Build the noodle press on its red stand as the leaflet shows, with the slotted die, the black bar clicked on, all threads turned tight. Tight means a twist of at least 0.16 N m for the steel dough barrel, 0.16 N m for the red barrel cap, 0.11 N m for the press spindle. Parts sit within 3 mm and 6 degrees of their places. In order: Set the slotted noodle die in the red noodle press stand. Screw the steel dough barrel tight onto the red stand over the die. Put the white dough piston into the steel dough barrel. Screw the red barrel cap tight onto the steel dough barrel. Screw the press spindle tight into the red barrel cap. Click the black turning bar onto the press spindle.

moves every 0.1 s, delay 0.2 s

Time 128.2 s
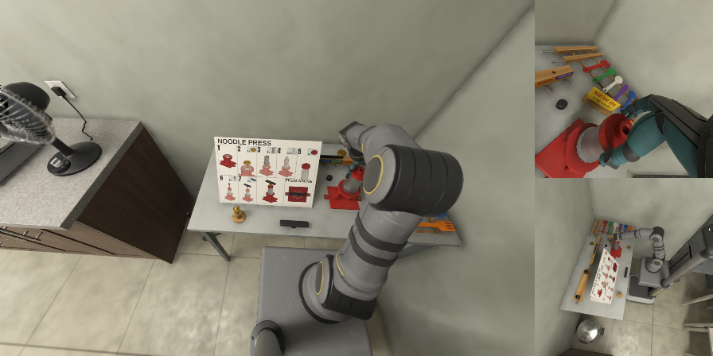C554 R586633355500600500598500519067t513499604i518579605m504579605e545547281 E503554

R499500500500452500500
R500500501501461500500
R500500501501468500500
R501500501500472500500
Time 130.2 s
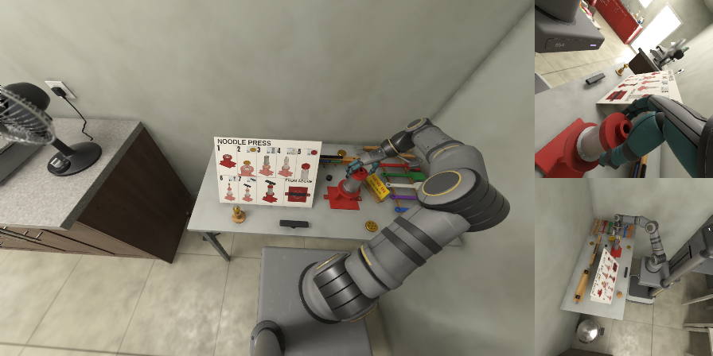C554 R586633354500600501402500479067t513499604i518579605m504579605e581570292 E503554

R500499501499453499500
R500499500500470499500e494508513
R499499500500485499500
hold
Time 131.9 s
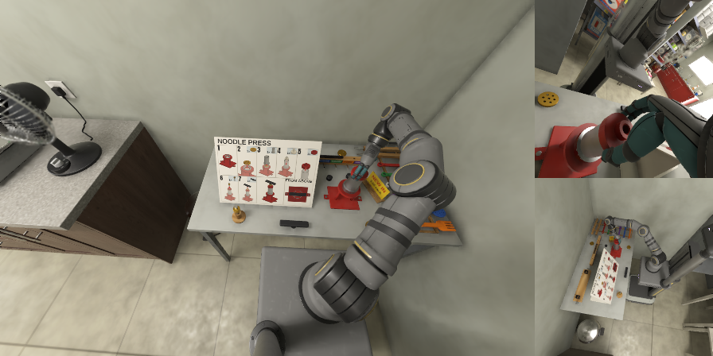C554 R586633354500600500431500428054t512505604i518571605m504572605e579576301 E503554

R499499500500557500500t502521498i500487499m500493500
R499499500500564501500
R499499500500567501500
R499499500501567501500
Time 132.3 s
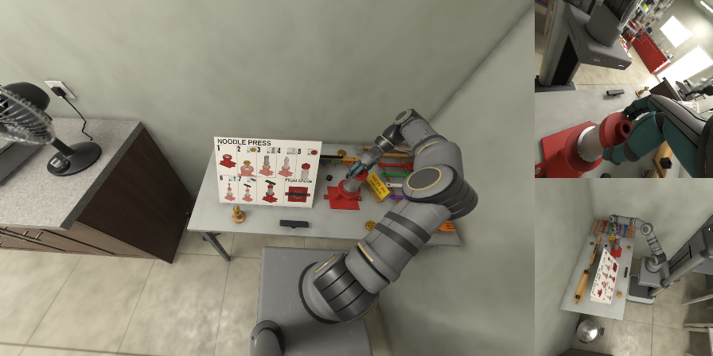C554 R586633354501600500402501478052t512506604i518571605m503571605e581569290 E503554

R499499500500567500500
R499499500500567500500
R499500501500567500500
R499500501500567500500
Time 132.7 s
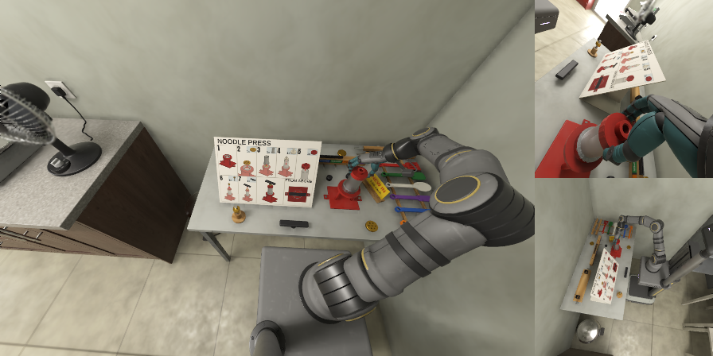C554 R585633354500600500420500560052t512506604i518571605m503571606e572555276 E503554

R499500500500565500500t504521498i499487499
R499499500500554499500
R500500500500541499500
R500500500500532500500
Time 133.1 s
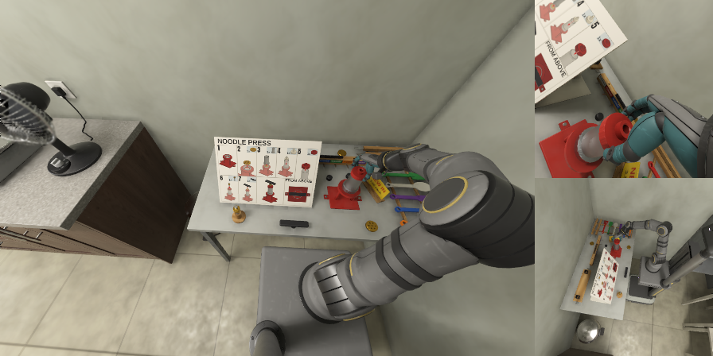C554 R586633354499600500492500600052t512506605i518571605m503571606e555546271 E503554

R499500500500529500500
R499500501500529500500
R498500501499528499500
R498500501499527499500
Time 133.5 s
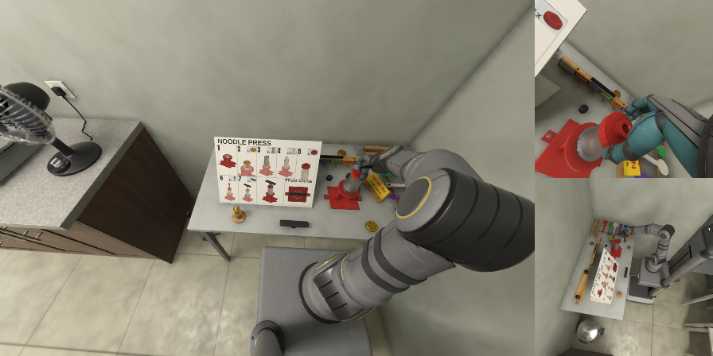C554 R586633354499600500536500593052t513507605i518572605m503571606e548544270 E503554

R499500501499527499500
R499500501500528499500e493501508
R500500501500538499500
R500500501499551499500
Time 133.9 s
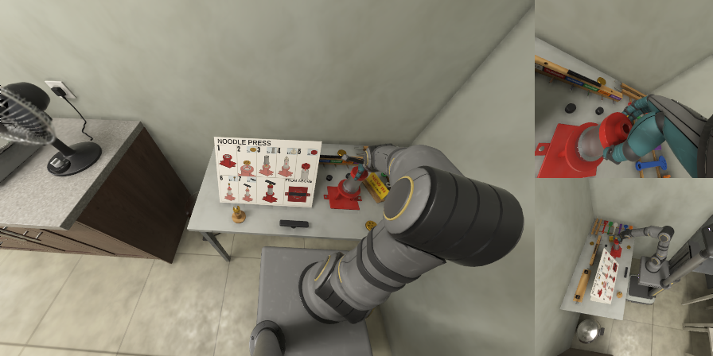C554 R586633354499600500566501575052t512507605i518572605m503571606e545544272 E503554

R501499501499562499500
R501499501499566499500
R501499501499567499500
R501499501499567499500
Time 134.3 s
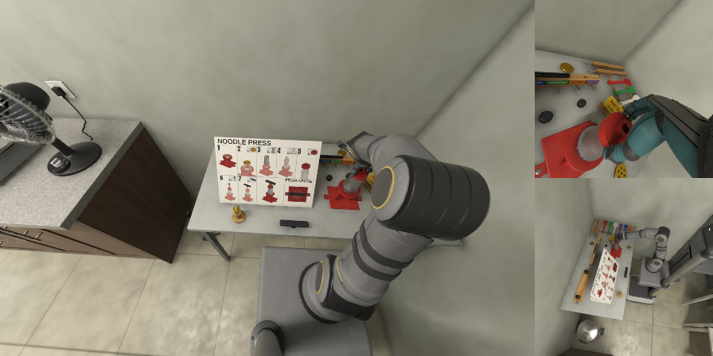C554 R586633354499600501598501518052t513507605i518571605m503571606e545548283 E503554

R500500501499567499500
R500500500499567500500
R500500500499567500500
R500499500499567500500
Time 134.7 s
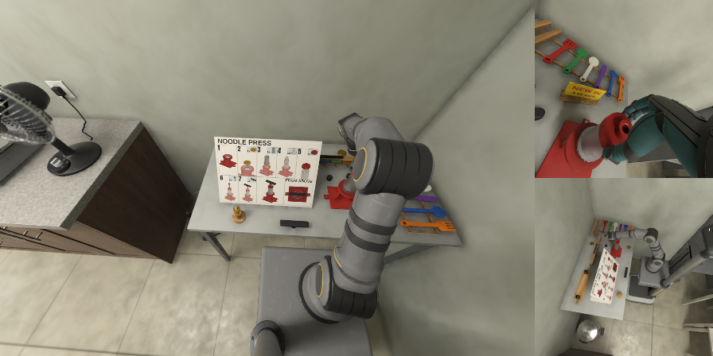C554 R586633354500600501577501437052t513507605i518571605m503571606e547558300 E503554

R500499500499558500500
R500499500499545501500
R500499500500528501500
hold
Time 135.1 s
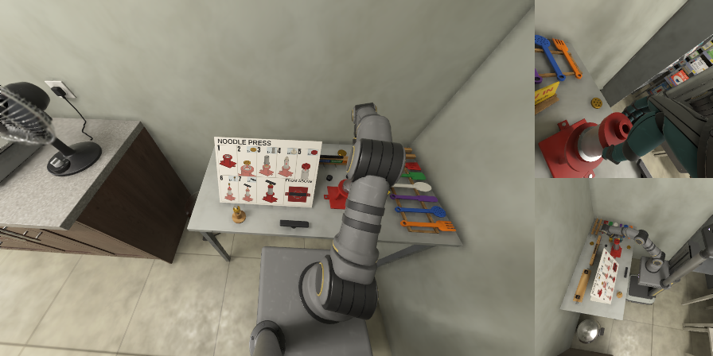C554 R586633354500600500508500400052t513507605i518571605m503571606e553569310 E503554

R501499500500504500500
hold
hold
Rt501513499i499491499m500495499
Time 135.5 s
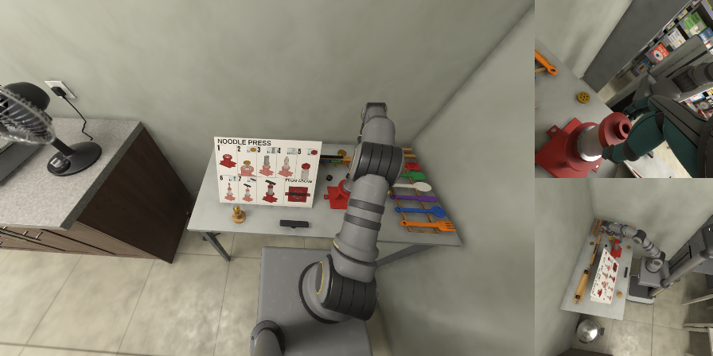C554 R586633354500600500490500400052t513507605i518571605m503571606e555571311 E503554

R500499500500498500500t500503500i500498500m500499500
R500499500500496500500t500499500i500501500m500501500
R500499500500492500500t500499500i500501500m500501500
R501500500500483500500t500498500i500502500m500502500
R501500500500471500500t500498500i500502500m500503500
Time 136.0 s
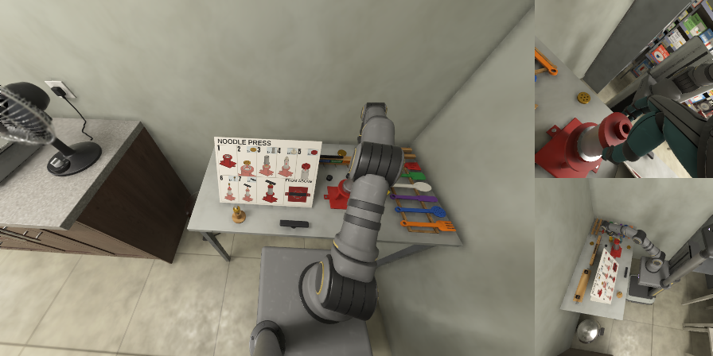C554 R586633354500600500494500400055t513505605i518573605m503572606e554570310 E503554

R500500501500456500500t500494500i500506500m500507500
R499499501500443500500t500495500i500505500e483470476
R499499501500435500500t499497500m500504500
R500499501500433500500
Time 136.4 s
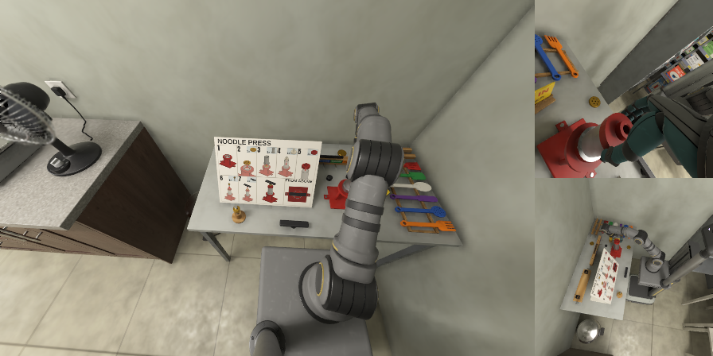C554 R586634354500600500535500406064t513501605i518577605m503577606e549563305 E503554

R499499501500433500500
R499499500500434500500
R499500500500433500500
R499500500501434500500
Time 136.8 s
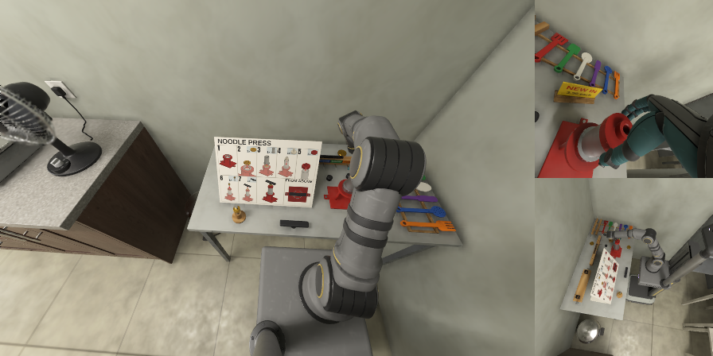C554 R586633355499600500594501466067t513499605i518579605m503579606e545551290 E503554

R499500500501440500500
R499500500501446500500
R499500500500452500500
R500500500500460500500
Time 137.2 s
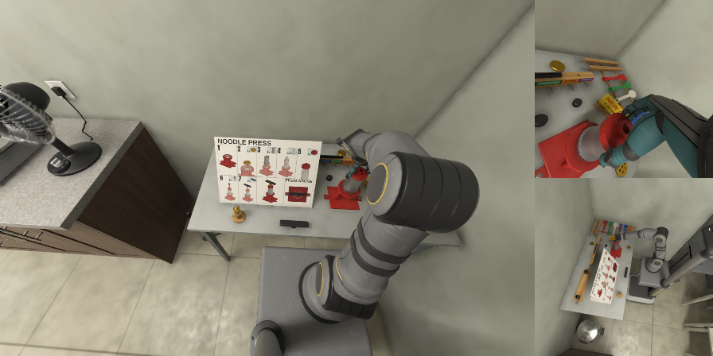C554 R586633355500600500589500545067t513499605i518579605m503579606e544545275 E503554

R501500500500468500500
R501500501500472500500
R501500501500473500500
R500500500500471500500e514501496
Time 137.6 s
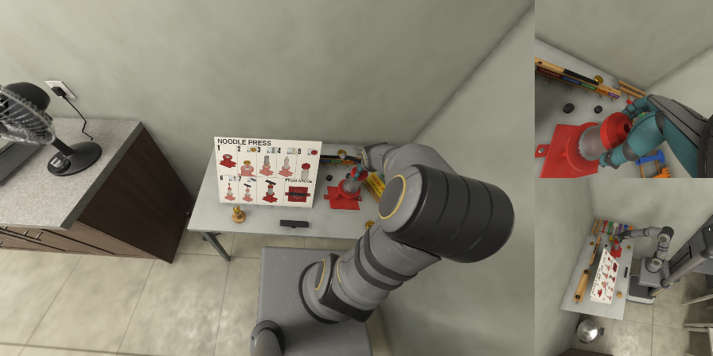C554 R585633354499600500557501582067t513499605i518579605m503579606e545544271 E503554

R500500500500468500500
R500499501501464500500
R501498502502461501500e528505499
R500499501501455501500
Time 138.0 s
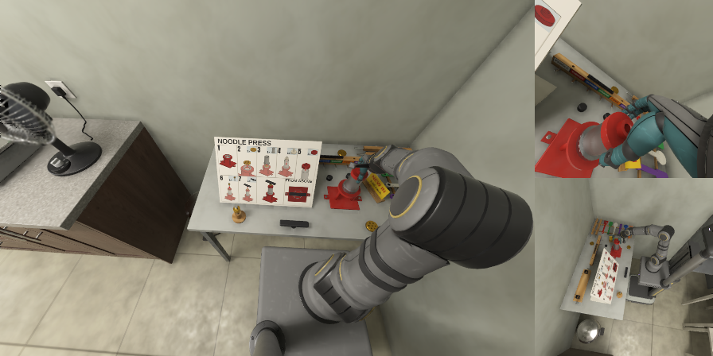C554 R585634354500600499523501597067t513499605i518579605m503579606e551545271 E503554

R501499500500445500500
R501500500500436500500
R502500499500433500500
R502501499500433500500
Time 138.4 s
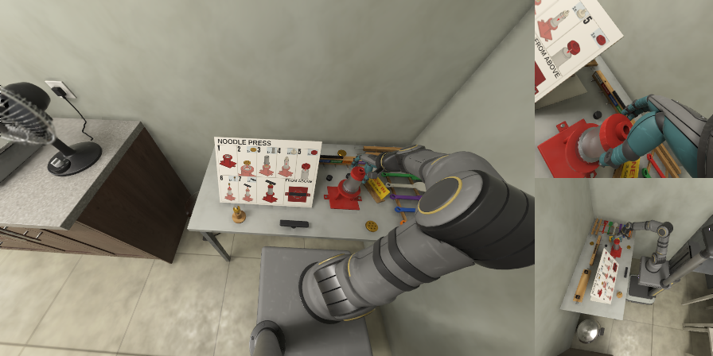C554 R585633354500600500462500592067t513499605i518579605m503579606e566550273 E503554

R501501499500433500500
R500501499500433500500
R501500499500434500500
R501500500499434500500
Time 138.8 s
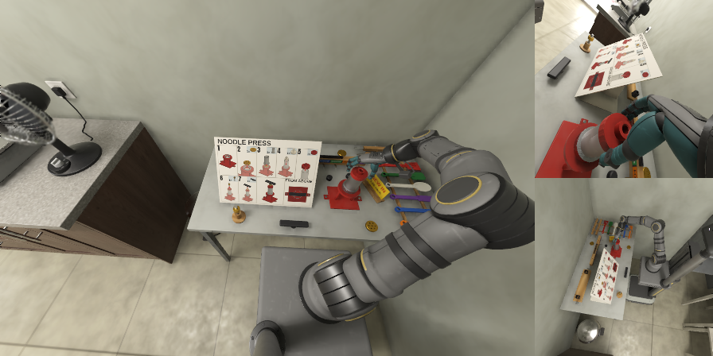C554 R585633354500600501405500530067t513499605i518579605m503579606e580564284 E503554

R501500500499434500500
R500500501499442500500
R499499501499454499500
R499499500500472499500
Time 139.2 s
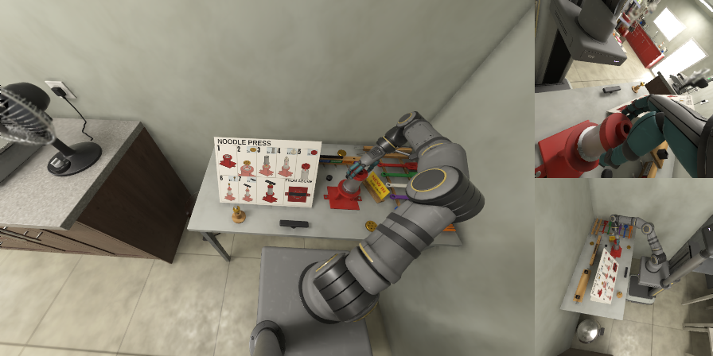C554 R586634354499600501415500448067t513499605i518579605m503579606e580576299 E503554

R499499500500487499500
R500499500500496500500
hold
hold
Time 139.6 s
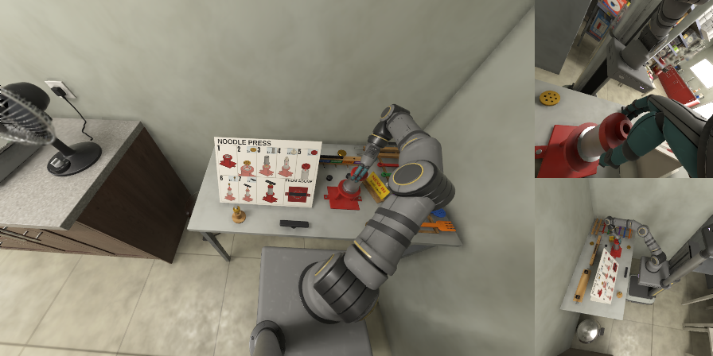C554 R586634354500600500437500423067t513499605i518579605m503579606e578577302 E503554

Ri500499500
R500500500500501500500t500504500i500495500m501496500
hold
R501500500500502500500i500495500m500496500
Rt500503500i500495500m500495500
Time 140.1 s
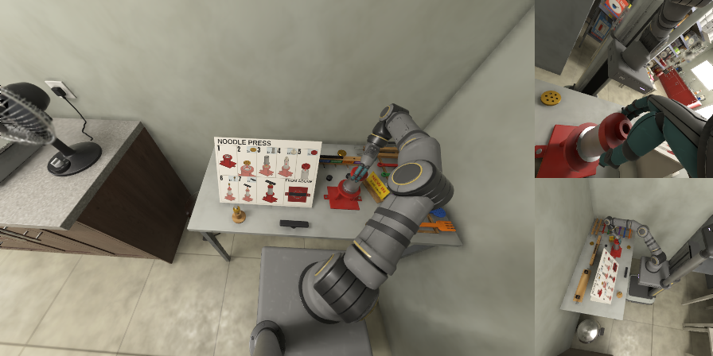C554 R586634354499600500437500423063t513501605i518576605m503578606e578577302 E503554

R500500500500502500500t500504500i500495500
R500500500500503500500i499500500m500495500
R500499500500507500500t500499500i500501500m500495500
R500499500500517500500t500500499i500499500m500500499
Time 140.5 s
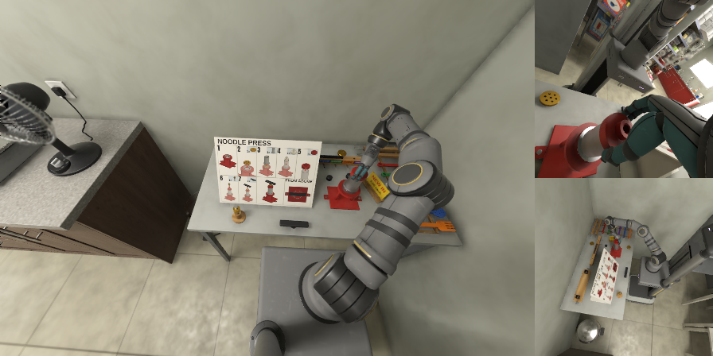C554 R586634354499600500435500424055t513504605i518572605m504573606e578577302 E503554

R500500500500529500500t501508500i500494500m500498499
R500500500500544500500t501516499i500489499m500495498
R499500500500557500500t501520499i499487499m500492499
R499499500500564500500
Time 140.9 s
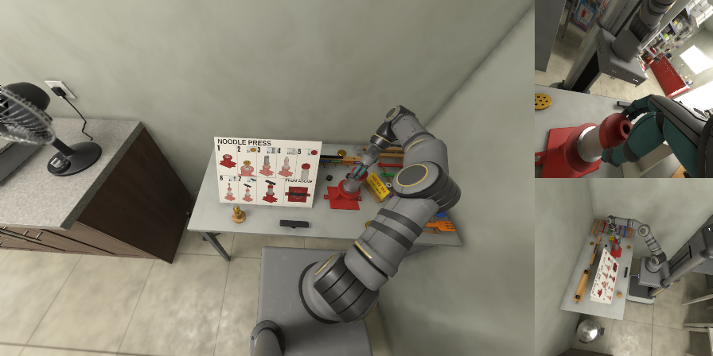C554 R586634354500600500418500443054t513505604i518572605m504572605e581574297 E503554

R499499500500567500500t501520498i499486499m500491499e496464455
R499499501500567500500
R499499501500567501500
R500499501501567501500
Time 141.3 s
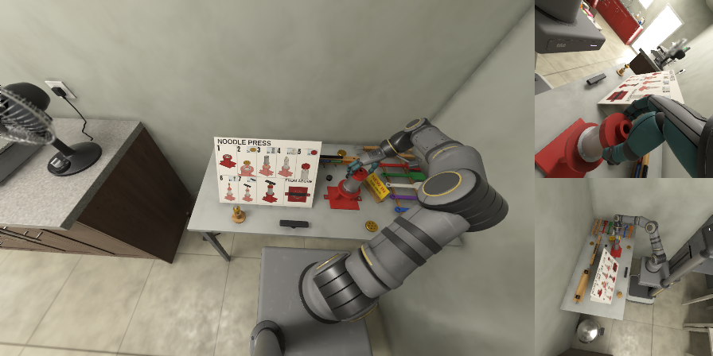C554 R586634354500600500402500521052t513506605i518571605m503571605e579562282 E503554

R500499501501567500500
R500500500500567499500
R501500500500565500500
R501499500500554500500
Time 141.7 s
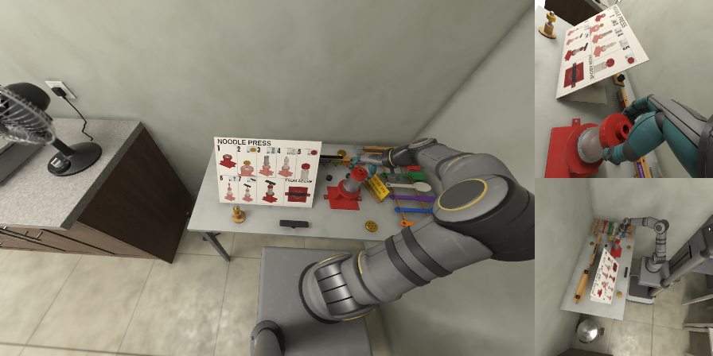C554 R585634354500600500453500588052t512506605i518570605m503571605e564549272 E503554

R501499500500541500500
R501500500500532500500
R500500500500529499500
R500500500499528499500
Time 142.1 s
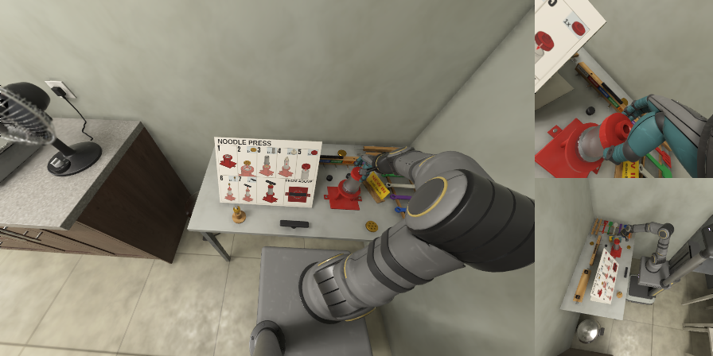C554 R586634354499600500518500598052t512507605i518571606m503572605e551545270 E503554

R500499500499527500500
R500499500499527500500
R500500500499527499500e490501506
R500500500499527499500
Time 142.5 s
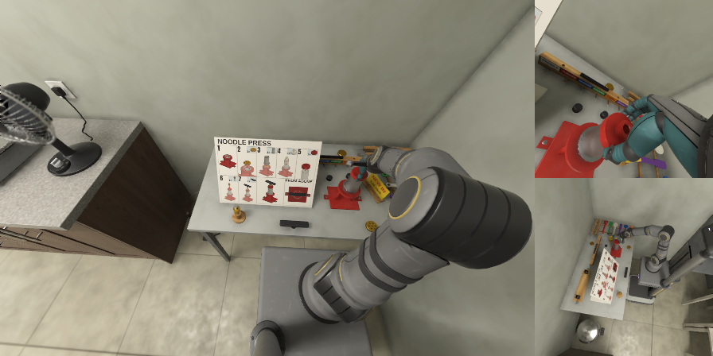C554 R586634354499600500552501586052t513507605i518571606m503572605e546544271 E503554

R500500500499536499500
R501499500499550499500
R502499500499561498500
R502499500499566498500
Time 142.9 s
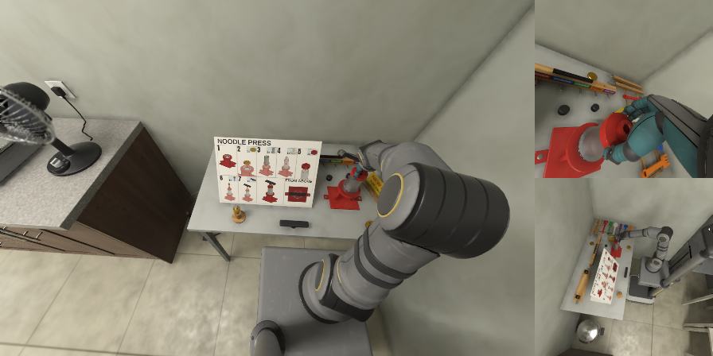C554 R585634354498600501582501557052t512507605i518571606m503572605e544545275 E503554

R501499500498567499500
R501499500499567499500
R501499500499567500500
R500499499499567500500
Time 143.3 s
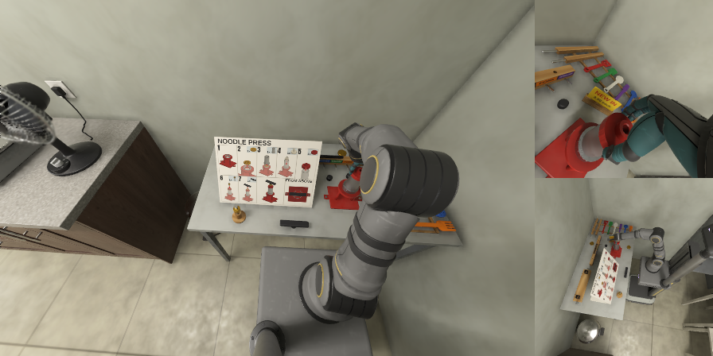C554 R586634354499600501597501477052t513507605i518571606m503571605e545552292 E503554

R500500499499566500500
R500500499499566500500
R500499499500558500500
R500499499500546500500
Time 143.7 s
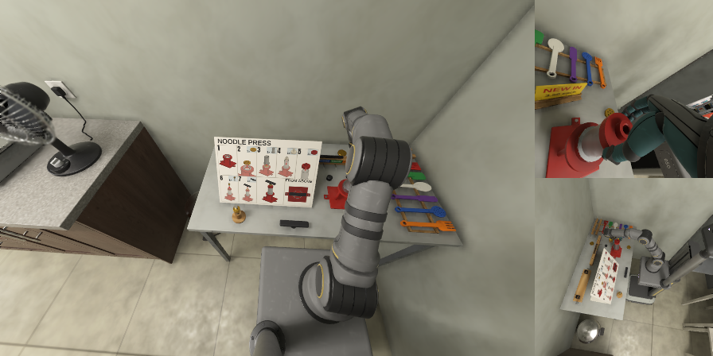C554 R586634354500600500545500411052t513506605i518571606m503571605e549565307 E503554

R500499499500530500500
hold
R500499500
hold
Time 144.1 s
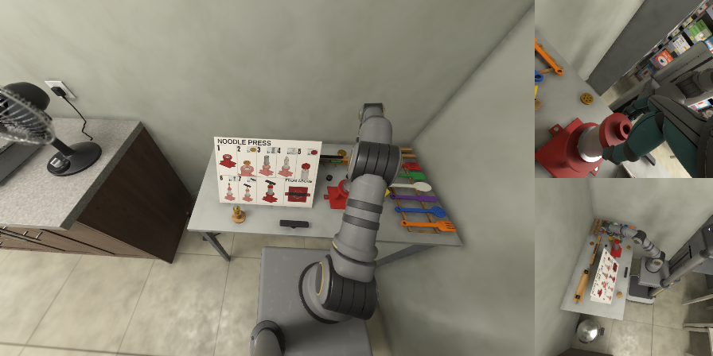C554 R586634354500600500492500400052t513506605i518571606m503571605e554571311 E503554

R500499500500500500500
Rt500519498m501492499
Rt500509500i499494500m501496500
R500499500500499500500t500499500i500501500m499500500
R500499500500497500500m500501500
R500499500500494500500t500499500i500502500m500502500
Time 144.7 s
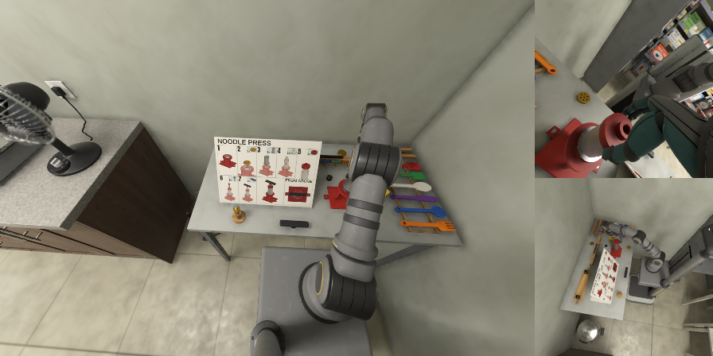C554 R586634354500600500491500400054t513505605i518571606m503572606e554571311 E503554

R500500500500487500500t500498500i500502500m500502500
R500500500500477500500t500497500i500503500m500503500e494489493
R500499500500462500500t500495500i500506500m500506500
R500499501500447500500t500496500
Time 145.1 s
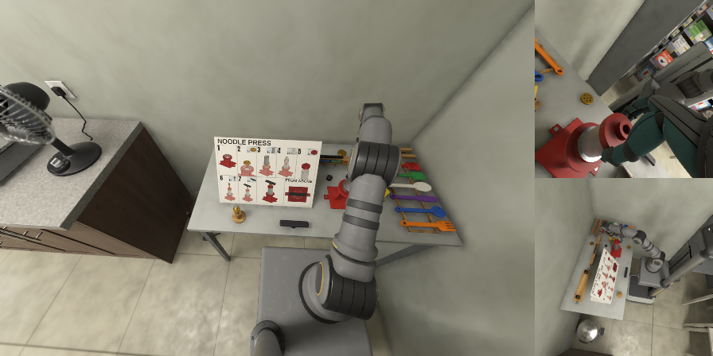C554 R586634354500600500507500400058t513503605i518574606m503574606e552569310 E503554

R500499501500438500500t500498500
R500499501500434500500i499501500
R500499501500433500500
R499499501500433500500
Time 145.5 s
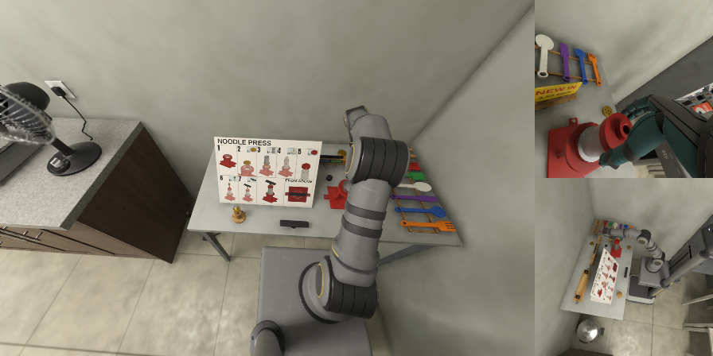C554 R587634354500600500572500431067t513499605i518579606m503579606e546558300 E503554

R499500500500433500500
R499500500500433500500
R499500500501437500500
R498500500501443500500
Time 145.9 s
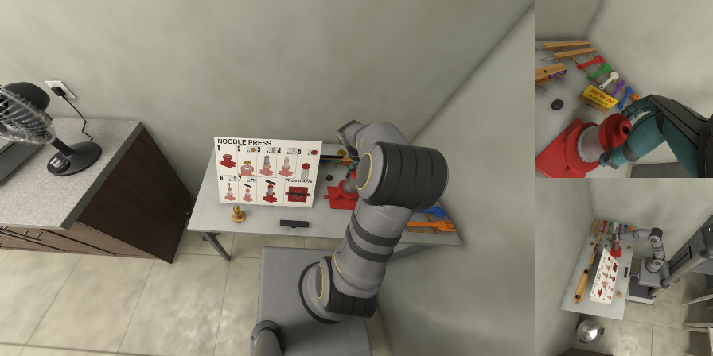C554 R586634354500600499599500511067t513499605i517579606m503579606e544548283 E503554

R498500500500449501500
R499500500500458501500
R501500501501466500500
R501500501501471500500
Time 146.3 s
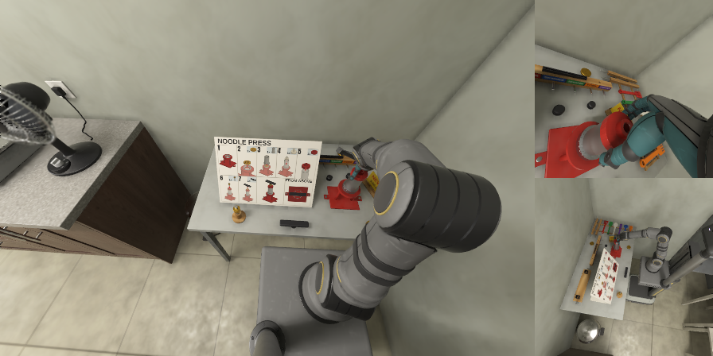C554 R585634354499600499571501571067t513499605i517579606m503579606e544545273 E503554

R501500500500473500500
R501500500500473500500e512500496
R501500500500470500500
R501500500500466500500
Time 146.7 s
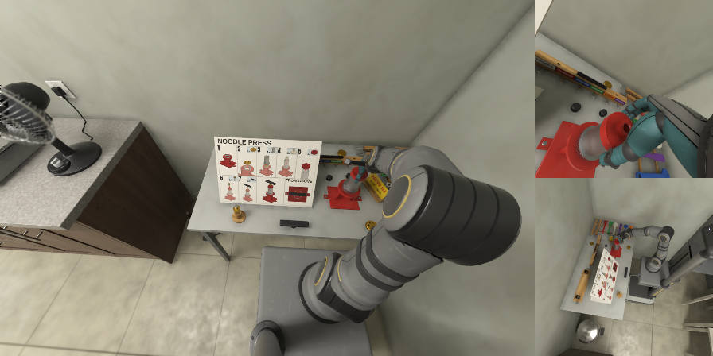C554 R585634354500600500542501591067t513499605i517579606m503579606e547544271 E503554

R500498501501464500500e524505499
R500499502501460500500
R501499501501450500500
R501500500501440500500
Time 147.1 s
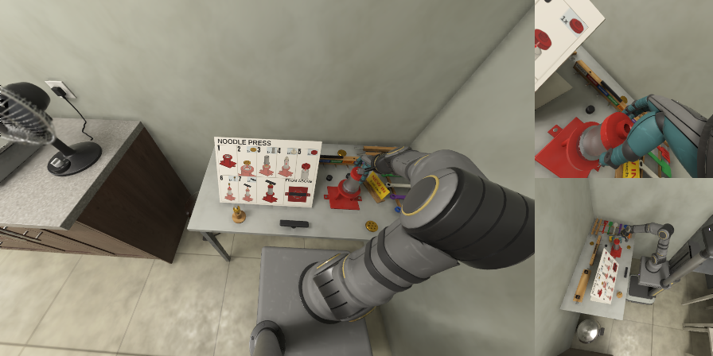C554 R585634354500600499498501600067t513499605i517579606m503579606e555546271 E503554

R501500499500434501500
R501500499500433500500
R501501499500433500500
R501501499500434500500
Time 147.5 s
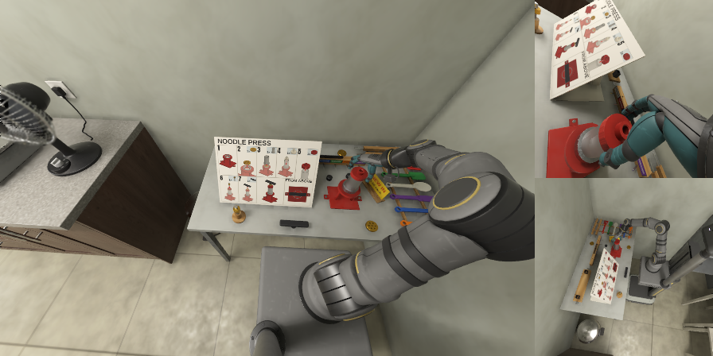C554 R585633354500600500426500567067t513499605i517579606m503579606e572555276 E503554

R501501499499434500500
R501500500499433500500
R501500500499433500500
R501500500500437500500
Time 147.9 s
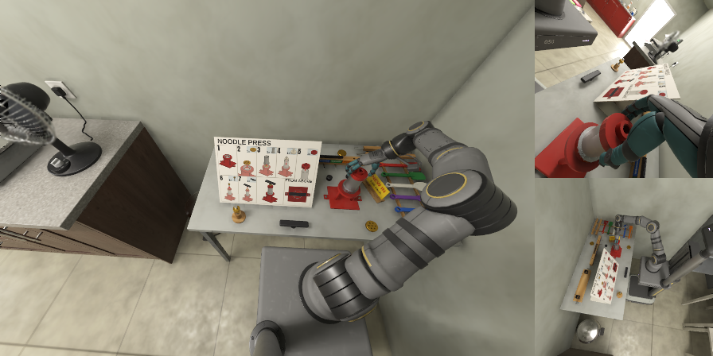C554 R586634354500600501401500487067t513499605i517579606m503579606e581569290 E503554

R500499500500448499500
R499498501500463499500
R499498501499480499500
R499499500499492500500
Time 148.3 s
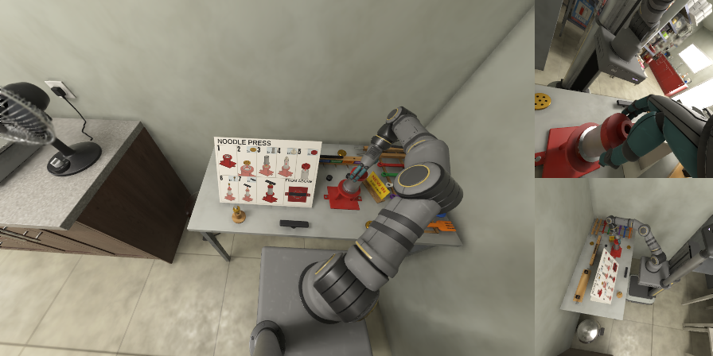C554 R586634353500600501432500427067t513499605i517579606m503579606e579577301 E503554

R500500500
hold
hold
Rt500503500i500498500m500497500
Rt500504500i500497500m500495500
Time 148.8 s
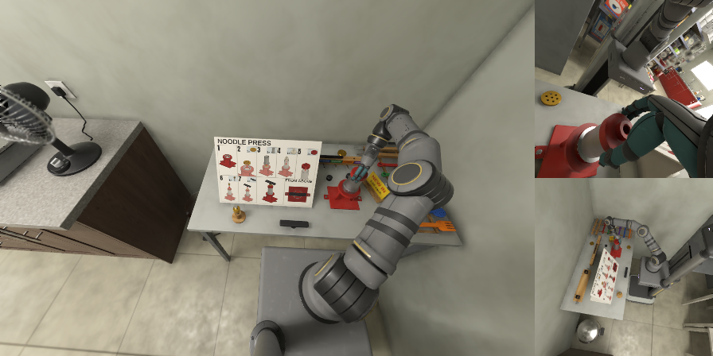C554 R586634354499600500437499422066t513500605i517579606m503579606e578577302 E503554

R500500501500501500500t500505500
R500500501500502500500t500504500i500497500m500495500
Rt500504500i500497500m500495500
R500500500500502500500t500504500i500497500m500495500
R500499499500503500500t500499500i500497500m500500499
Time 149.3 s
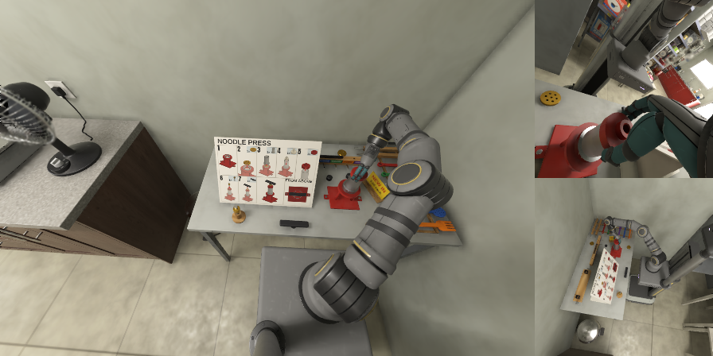C554 R586634354500600500436499423057t513504605i517575606m503573606e578578302 E503554

R500499500500507500500i500497500
R500499500500517500500i500497500
R500500500501529500500i500501500
R499500500501544500500t500509500i500496500m500497500
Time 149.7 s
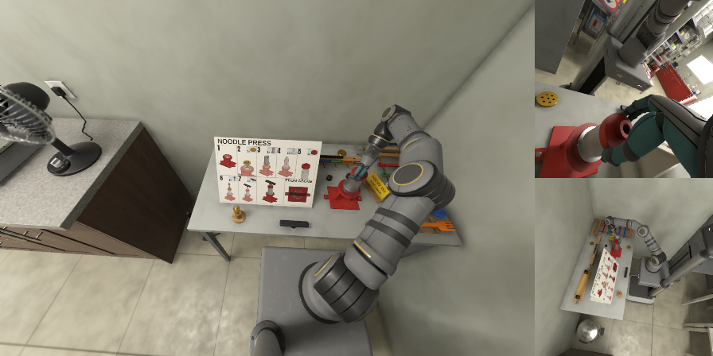C554 R586634354500600500428500430056t513504605i518572606m503573605e579577301 E503554

R499500500500557500500t501519499i500489499m500493500
R499500500500564500500t501526496i500484498m500491499
R499499500500567501500
R499499500500568501500t503527496i499484498m501491499
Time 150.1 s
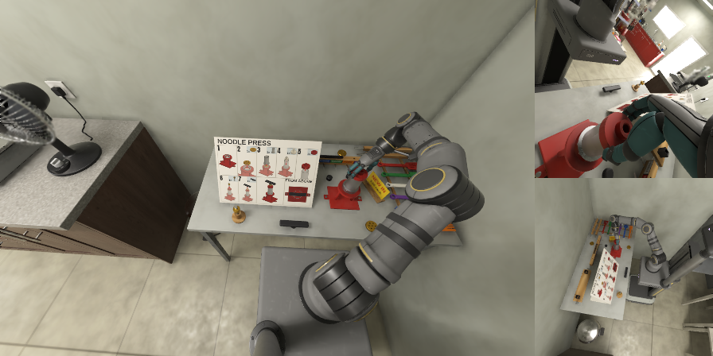C554 R586634354500600500401500489052t512506605i518571605m503571605e581569290 E503554

R499499500500568501500
R499499500500567500500
R499499500500566500500
R499499500500561500500
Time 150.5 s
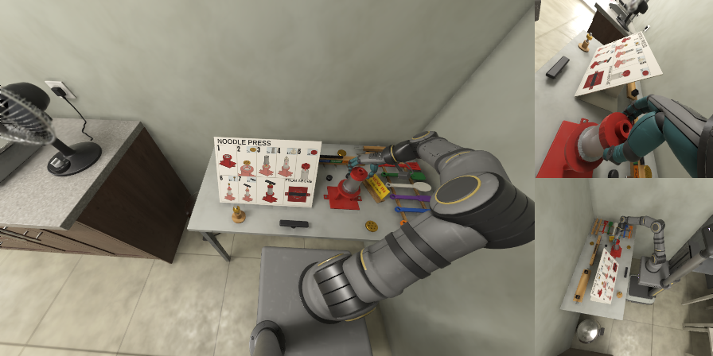C554 R585634354500600500427500569052t512506604i518571605m504571605e572555276 E503554

R499499500500554500500
R500499500500544500500
R500499500500537500500
R499499500500531500500t505526496m500490498
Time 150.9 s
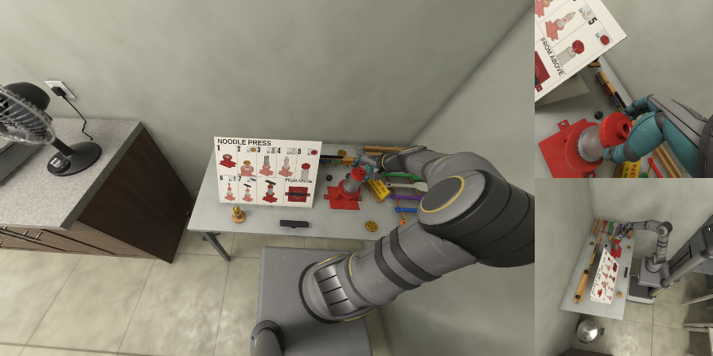C554 R586634354500600500490500600052t511507605i518571605m504571605e557547271 E503554

R499499500500526499500
R499499501500522499500
R500499501500517500500
R500499501500511500500
